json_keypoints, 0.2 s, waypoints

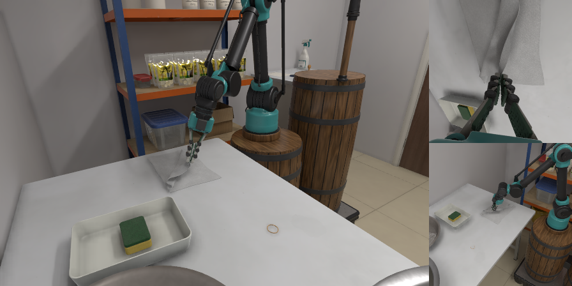R 710 176 85, 34 -2 -94, -86 40 -32, 2. Camera 1024 942 498, -44 -81 -40, -87 49 -3
{"arm": {"points": [668.8, 178.4, 197.8, 719.2, 171.5, 88.6, 700.0, 180.5, 81.4]}}

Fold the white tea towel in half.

{"arm": {"points": [621.7, 197.3, 184.1, 686.3, 193.3, 82.3, 664.4, 199.1, 71.3]}}
